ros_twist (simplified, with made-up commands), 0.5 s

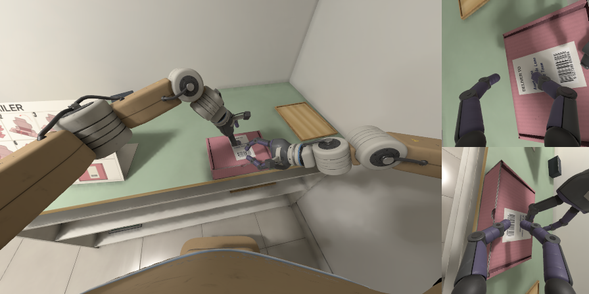R 400 -111 113, 50 64 -59, 66 16 73, 15, tips 0 -16 146, 0 16 146. L 507 -83 104, 34 -45 -83, -93 -3 -37, 56, tips 0 37 146, 0 -36 147. Base. Head -2 51. Camera 95 -4 525, 63 -2 -77, -3 -100 0

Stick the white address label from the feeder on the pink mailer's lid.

right_twist: {linear: {x: -0.011, y: -0.002, z: 0.010}, angular: {x: 0.00, y: 0.00, z: 0.00}}
right_gripper: {position: 0.015}
right_thumb: {thumb_x: 0.000, thumb_y: 0.000, thumb_z: 0.000}
right_index: {index_x: 0.000, index_y: 0.000, index_z: 0.000}
left_twist: {linear: {x: 0.000, y: 0.000, z: 0.000}, angular: {x: 0.00, y: 0.00, z: 0.00}}
left_gripper: {position: 0.058}
left_thumb: {thumb_x: 0.000, thumb_y: -0.005, thumb_z: -0.001}
left_index: {index_x: 0.000, index_y: 0.000, index_z: 0.000}
cmd_vel: {linear: {x: 0.000, y: 0.000}, angular: {z: 0.000}}
head: {pan: 0.00, tilt: 0.00}
